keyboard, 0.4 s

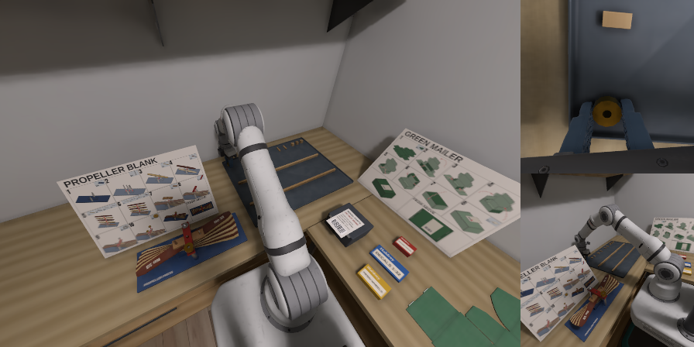R -169 642 708, 0 100 -1, 60 0 -80, 28. Base. Camera 660, 0 71 70, 100 0 0

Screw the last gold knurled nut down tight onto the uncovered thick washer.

> r13 s1 x28
